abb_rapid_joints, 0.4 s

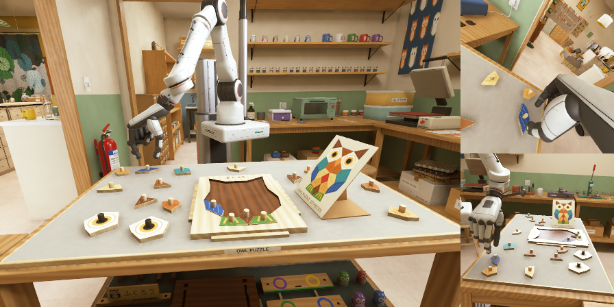R joints 53 19 123 -73 46 105, 276 -475 900, 0 -1 -100, -50 -87 1, 26, tips 21 34 177, 21 100 179, 9 62 105, -14 57 93, -31 55 84. Torso joints 545. Base. Camera 1107 -564 1119, -85 45 -27, 48 88 -1
MoveAbsJ [52.6,18.6,123.0,-73.3,46.3,104.5], vmax, fine, tool0;
g_MoveTo 25.9;
Set_thumb [21.1,33.7,176.9];
Set_index [21.2,100.1,178.5];
Set_middle [9.2,61.7,105.4];
Set_ring [-14.1,56.9,93.4];
Set_little [-30.6,55.3,84.3];
Set_torso [544.7];
Set_base [0.0,0.0,0.0];

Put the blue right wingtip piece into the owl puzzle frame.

MoveAbsJ [52.5,19.3,122.7,-73.6,46.2,105.1], vmax, fine, tool0;
g_MoveTo 19.8;
Set_thumb [21.1,39.7,176.9];
Set_index [21.2,93.1,178.5];
Set_middle [9.0,61.3,104.8];
Set_ring [-14.0,56.9,93.0];
Set_little [-30.3,55.8,83.7];
Set_base [-0.1,0.0,0.0];
